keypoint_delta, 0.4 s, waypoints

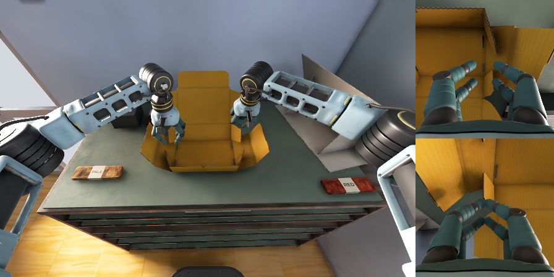R 129 435 478, 0 96 29, -100 0 -2, 0, tips 19 -6 131, 19 7 131, -19 6 130, -19 -7 130. L -131 439 400, 0 100 0, -100 0 -2, 28, tips 18 22 132, 19 -22 131, -19 -22 131, -19 22 131. Base. Head 0 48. Camera 1364, 0 74 67, 100 0 0

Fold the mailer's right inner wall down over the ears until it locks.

R501524475499496513499496513t500502499i500496498m500497499r500503499 L500500500496500500505500500t500500500i500500501m500499500r500501500 B500500500
